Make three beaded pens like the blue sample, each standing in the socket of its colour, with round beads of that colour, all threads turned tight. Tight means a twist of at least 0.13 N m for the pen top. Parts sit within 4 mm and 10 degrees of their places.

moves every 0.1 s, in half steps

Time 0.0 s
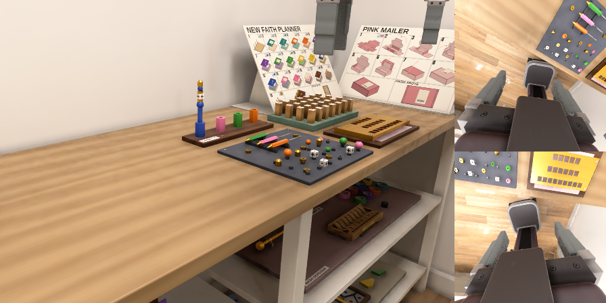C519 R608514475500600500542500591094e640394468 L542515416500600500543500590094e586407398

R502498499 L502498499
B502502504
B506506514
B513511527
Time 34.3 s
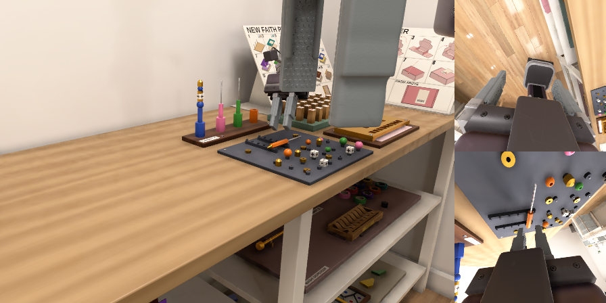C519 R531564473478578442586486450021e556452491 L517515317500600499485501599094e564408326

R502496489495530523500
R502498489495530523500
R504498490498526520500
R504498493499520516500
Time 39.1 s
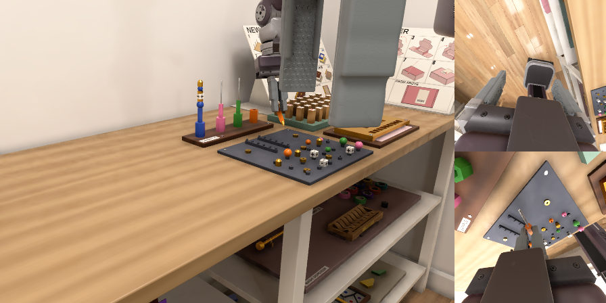C519 R532558490511596474598494521011e549441483 L517515317500600499485501599094e564408326

R498496526523470507500
R498496526523472510500
R494494527522474514500
R494494527521476516500
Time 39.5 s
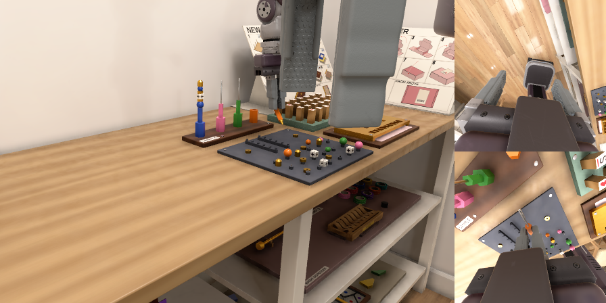C519 R531558496507599492592497540011e549437481 L517515317500600499485501599094e564408326

R494494527521476519500
R491494527521476522500
R491494527522478520500
R491494527524478519500
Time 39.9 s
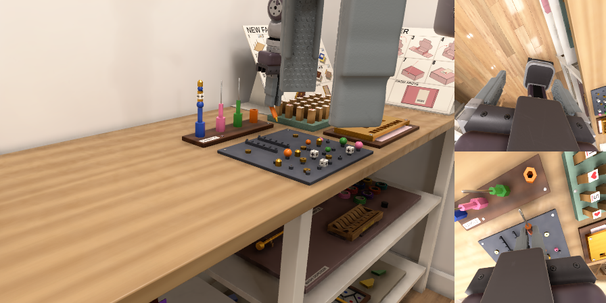C519 R529557503492599508583502556011e552434481 L517515317500600499485501599094e564408326

R491492527524478519500
R493492529525478517500
R494492527526478516500
R493490529528478514500
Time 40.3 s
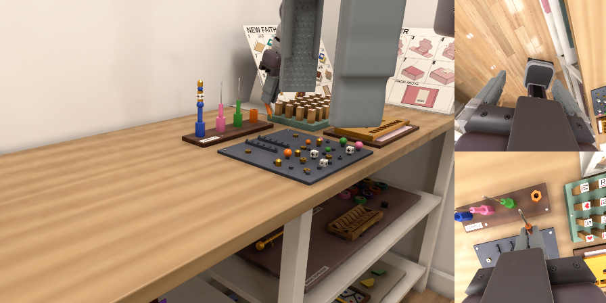C519 R527556509477594524572500569011e554434482 L517515317500600499485501599094e564408326

R493490529526478516500
R492492530522478517500
R490490532519478520500
R489488533515476525500
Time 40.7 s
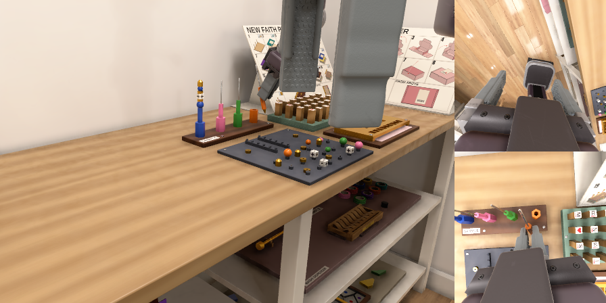C519 R524554516461585534560496580011e557437485 L517515317500600500485501599094e564408326

R486488533511476526500
R487488532508476524500
R490490529507478522500
R494490522505482518500
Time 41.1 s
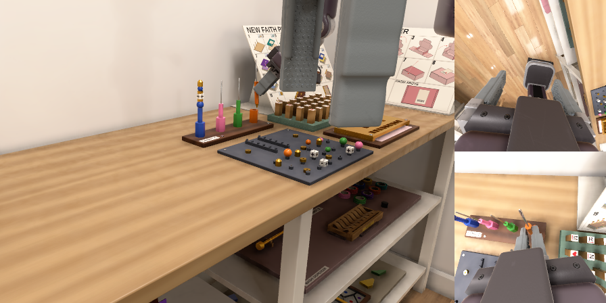C519 R521552523440574530545499589011e565441492 L517515317500600500485501599094e564408326

R496492513503488511500
R499494507502494504500
R501498501501498501500
hold
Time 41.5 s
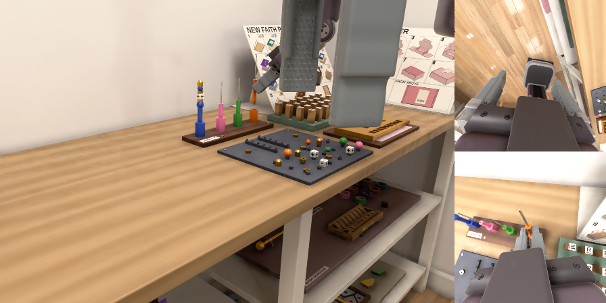C519 R520552525435571528539500592011e567443494 L517515317500600499485501599094e564408326

hold
R503508497501498501500
R503518497
R503518500
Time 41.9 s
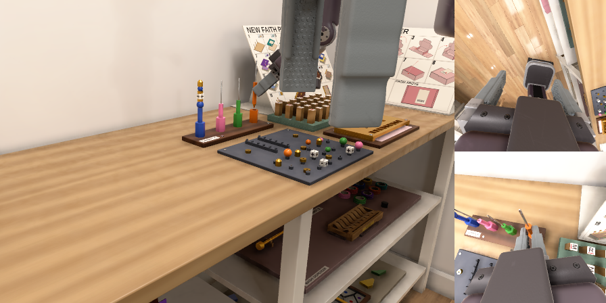C519 R521554525435570528539499592011e567446495 L517515317500600499485501599094e564408326

R503516500
R503516497
R503516497
R501518499
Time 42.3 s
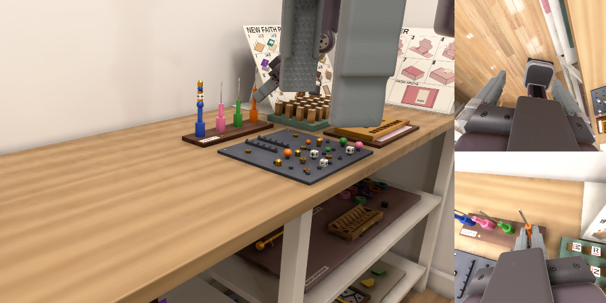C519 R521558525434570528539499592011e567450496 L517515317500600499485501599094e564408326

R501520499
R501520499
R501520499
R503510500
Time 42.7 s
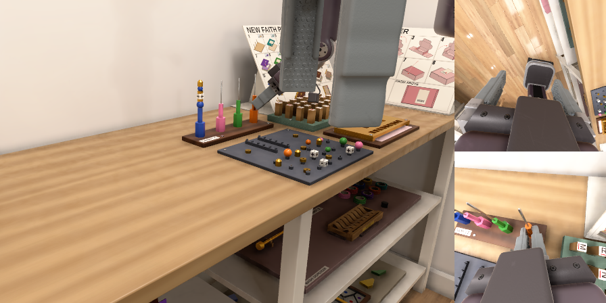C519 R521563525434570528539500592011e566455496 L517515317500600499485501599094e564408326

hold
hold
hold
R501498499
R501498499500500500511
